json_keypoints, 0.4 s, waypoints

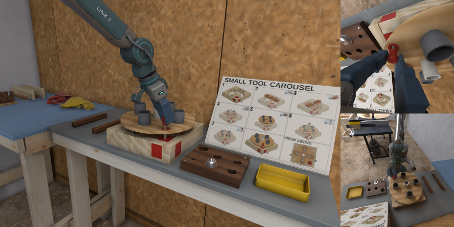R 677 -144 958, 45 -11 -89, 43 89 11, 24. Camera 102 -562 1182, 79 55 -28, 58 -82 4
{"arm": {"points": [622.3, -131.4, 1063.9, 667.1, -164.0, 955.3, 686.1, -124.9, 960.2]}}

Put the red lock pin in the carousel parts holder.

{"arm": {"points": [622.4, -138.7, 1121.4, 672.2, -160.7, 1014.0, 680.9, -142.7, 1016.2]}}
